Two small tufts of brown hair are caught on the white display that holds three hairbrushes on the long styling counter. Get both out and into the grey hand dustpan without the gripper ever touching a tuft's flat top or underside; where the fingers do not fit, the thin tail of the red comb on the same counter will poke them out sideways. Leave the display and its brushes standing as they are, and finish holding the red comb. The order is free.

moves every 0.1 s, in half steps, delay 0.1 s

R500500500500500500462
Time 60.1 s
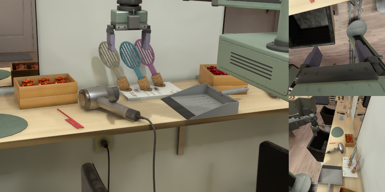C518 R489561550500600500593500537094e511513541

R493500505
R484500510500498500500
R466500519500494500500
R451500527500490500500
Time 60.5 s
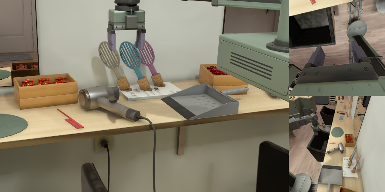C518 R487561551500600500593500537076e510513542

R438500534500490500500
R430500540500488500500
R428500542503488503500
R434500539509488505500
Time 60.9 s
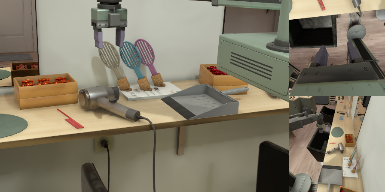C518 R474561558500600500590500545056e496513549

R449498530512492507500
R465498520512494507500
R481498513509496505500
hold
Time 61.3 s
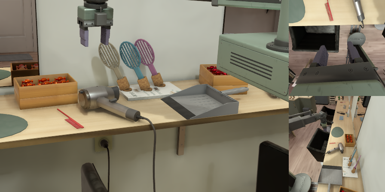C518 R461561566495600508586500551056e487513552

R500500500502500501500
hold
hold
R493500505503500503500
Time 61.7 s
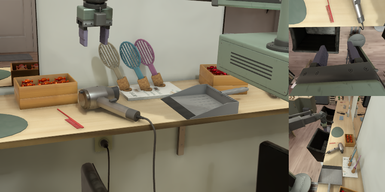C518 R461561566495599509586500551056e487513552

R484498510507498504500
R470496517512496507500
R457494527518494513500
R450490531523494514500
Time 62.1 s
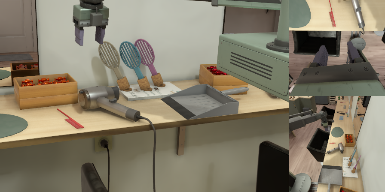C518 R456560569490598516585500553056e485513552

R447488532524494515500
R454488527520494514500
R469490518514496509500
R481494510508498506500
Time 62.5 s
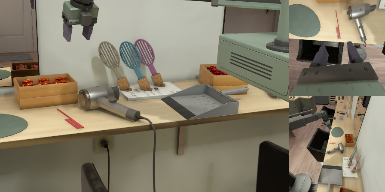C518 R446558575479593530582500557056e479513552

hold
hold
hold
R500502500
R500508500e500508500
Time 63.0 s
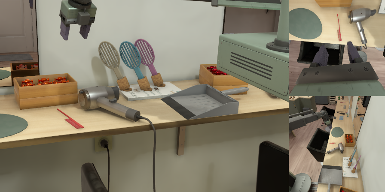C518 R444557576477592532582500557056e478513552

R500518500e500518500
R500528500e500528500
R500536500e500536500
R500542500e500540500
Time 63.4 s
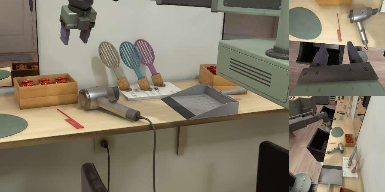C518 R444562576477592532582500557056e478516552

R500550500e499542502
R500556500e496544505
R500556500e497544503
R500556500e499542502
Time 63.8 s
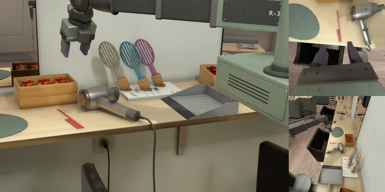C518 R444572576478593531582500557056e478526552

R500554500e500542500
R500552500e500542500
R500554500e500542500
R500556500e499542502
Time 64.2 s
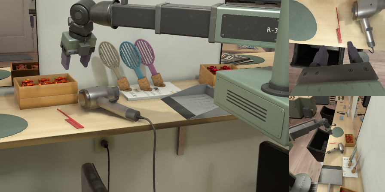C518 R444582576478593531582500557056e478536552

R500556500e500542500
R500554500e500542500
R500554500e500542500
R500554500e500542500
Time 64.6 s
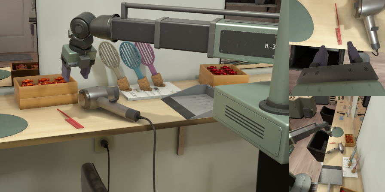C518 R444592576478593531582500557056e478546552

R500554500e500542500
R500552500e500542500
R500554500e500542500
R500552500e500542500
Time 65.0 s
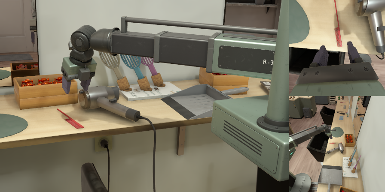C518 R444601576478593531582500557056e478556552

R500552500e500542500
R500554500e500542500
R500554500e500542500
R500554500e500542500
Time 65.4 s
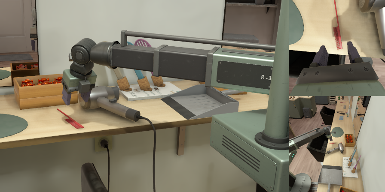C518 R444612576478593531582500557056e478566552

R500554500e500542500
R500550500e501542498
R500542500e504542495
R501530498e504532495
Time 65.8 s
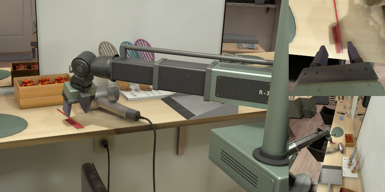C518 R444622576478592531582500557056e478576552

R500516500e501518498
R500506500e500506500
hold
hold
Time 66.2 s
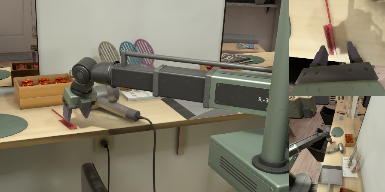C518 R444626576477592532582500557056e478581552

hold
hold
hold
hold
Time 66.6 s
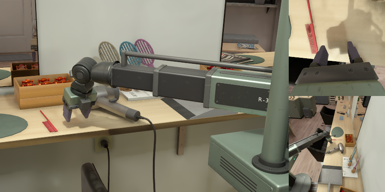C518 R444626576477592532582500557056e478581551

R485500496501502498500
R469500487501506498500
R450500479500508500500
R438500471500510500500
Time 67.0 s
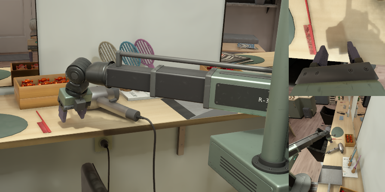C518 R440626574479592533584500555056e475581550

R432500469500512500500
R433500470500512500500
R444500477500510500500
R460500482500506500500
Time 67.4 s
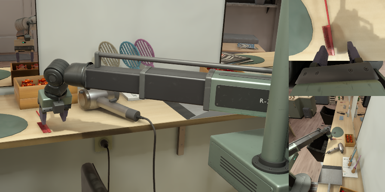C518 R425626568482592535588499547056e459581545

R481500492
hold
hold
hold
R500510500e501510498
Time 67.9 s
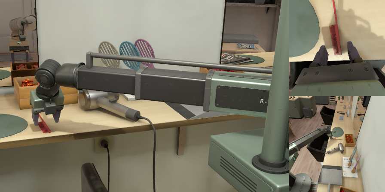C518 R421626566483592535589499545056e454581543

R500524500e501524498
R500532500e501532498
R500526500e500526500
hold
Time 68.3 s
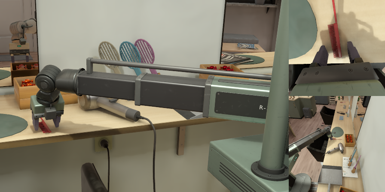C518 R421630566483592535589499546056e454585543

hold
R500498500500500500460
R500500500500500500460
R500500500500500500460
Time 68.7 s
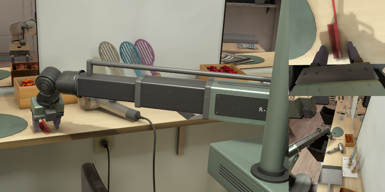C518 R421631566483592535589500546055e454586543

R500500500500500500460
R500500500500500500466
hold
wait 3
R500492500e500492500
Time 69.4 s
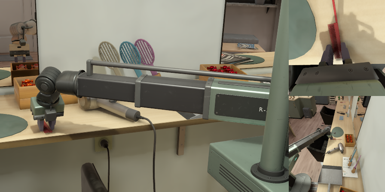C518 R421631566483592535589500546025e454586543

R500478500e500478500
R500464500e501464498
R500452500e503458497
R500442500e505456494
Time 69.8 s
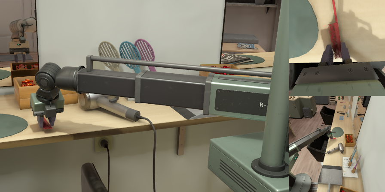C518 R421627566483592535589500546025e454582543

R500444500e504456495
R500444500e503458497
R500446500e501458498
R500446500e501458498
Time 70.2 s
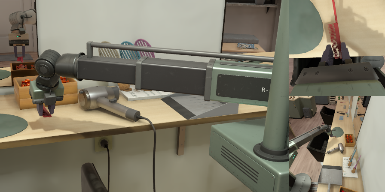C518 R421616566482591536589499545025e454572542

R500446500e501458498
R500446500e501458498
R500448500e500458500
R500456500e497458503
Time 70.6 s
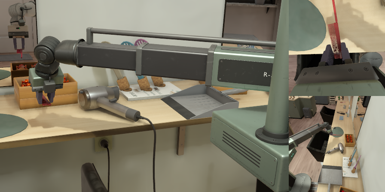C518 R421606566482591536589499545025e454562542

R500472500e497470503
hold
hold
R512502507
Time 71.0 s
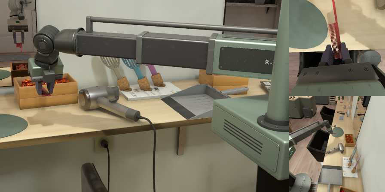C518 R421600566483592535589500546025e454555543

R528500513
R549500523500502503500
R567500532
R580500538500502500500
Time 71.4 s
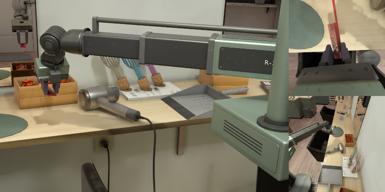C518 R427601569482592535589500545025e460556545

R586500543500504497500
R589500543500504500500
R589498543500504500500
R589498543
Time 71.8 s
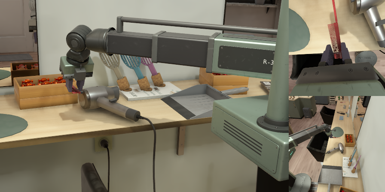C518 R446601578482592535590501543025e478556552

R589500543501502498500
R589500543500504500500
R589500543500504500500
R589500543
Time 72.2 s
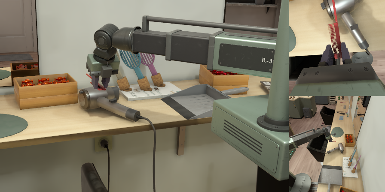C518 R463600587483592535591500542025e496555559

R589500543501504498500
R589502543498504499500
R588506542495504496500
R589510540488504493500
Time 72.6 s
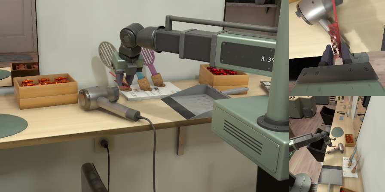C518 R486600598484592535592501539025e514555566

R587512539481502492500
R584510536476502491500
R574508530478502489500
R553506524484502492500
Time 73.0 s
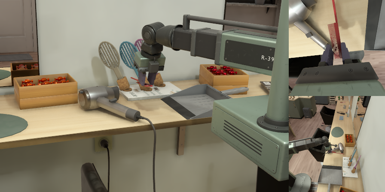C518 R505603606490597523593501537025e528556578

R536504517491502495500
R516502508
R504502501498500499500
hold
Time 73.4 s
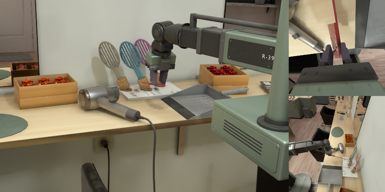C518 R514604610494599515593500536025e534555584

hold
hold
hold
R495500512496500499500
R491502526493500496500
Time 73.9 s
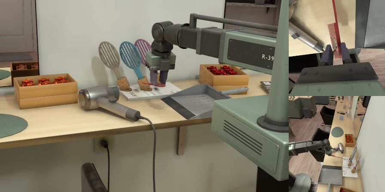C518 R514604610494599514593500536025e533556584

R485504542487500494500
R479502556482500493500
R476500566482500493500
R475500568482500493500
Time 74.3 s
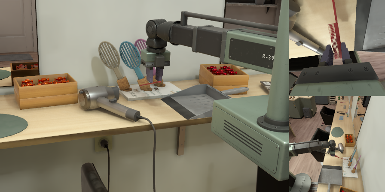C518 R510604621499600503593500537025e528556597

R475500565484502494500
R477500562488500495500
R479500556493500496500
R480498549493500496500
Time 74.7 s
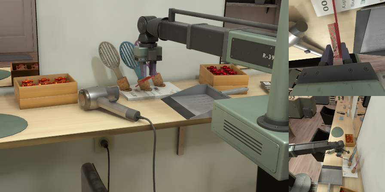C518 R505604635503600492593500536025e519555617

R485498537488500495500
R491496524487500494500
R499498504491500498500
R506498487
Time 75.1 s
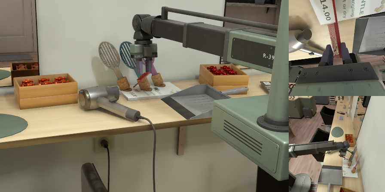C518 R502604642506598484593500536025e514556629

R511500475500500500500
R510500472
R513500466
R515498460498500499500
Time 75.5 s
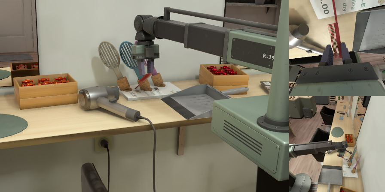C518 R504604636506598484593500536025e516556625

R517498454
R518500450
R521500447
R521500447
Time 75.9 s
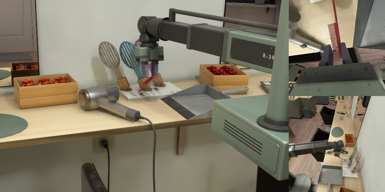C518 R508603627506598483593500536025e519555616

R521500447
R520500449
R517500457
R513500469
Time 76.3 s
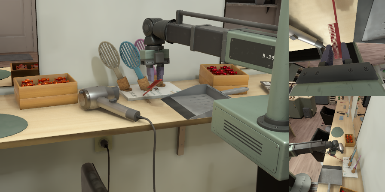C518 R512603615506598483593500536025e524555604

R506500484
hold
hold
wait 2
R509502508502500501500
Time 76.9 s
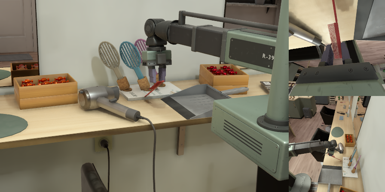C518 R514603611507598483593500536025e526555600

R520502514506500502500
R533502523509500502500
R544502532510500503500
R550504540512500505500
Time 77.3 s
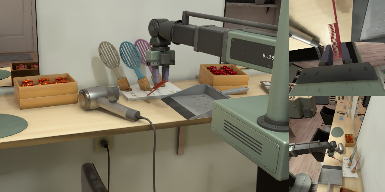C518 R518604614505599486593500536025e531555601

R554502545512500505500
R546502551510500503500
R529500558507500501500
R504500564503500500500
